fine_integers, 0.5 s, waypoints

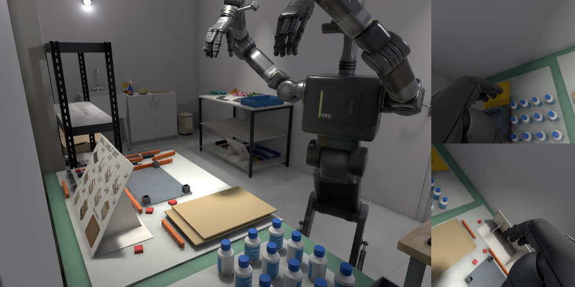R 324 -382 591, 0 0 -100, 100 0 0, 96, tips 15 -12 123, 21 106 124, 4 106 125, -13 107 122, -28 104 102. L 500 -59 600, 0 0 -100, -100 0 0, 96, tips 15 12 123, 21 -106 124, 4 -106 125, -13 -107 122, -28 -104 102. Base. Camera 1287 246 598, -79 -54 -30, -57 82 0
32404,-38167,59064,22193,22231,-5,9600,1493,-1203,12307,2111,10563,12424,394,10632,12533,-1255,10667,12163,-2816,10435,10223,50032,-5949,59962,22196,-22195,-50,9600,1505,1198,12309,2109,-10566,12424,398,-10620,12530,-1253,-10689,12155,-2814,-10438,10221,0,0,0

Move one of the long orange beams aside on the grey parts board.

32408,-38314,59025,22241,22239,14,9600,1492,-1201,12307,2112,10562,12425,393,10631,12533,-1256,10666,12164,-2816,10434,10224,50044,-6092,59961,22222,-22210,-39,9600,1505,1199,12309,2109,-10565,12424,398,-10620,12530,-1253,-10689,12155,-2814,-10438,10221,2230,-11848,200
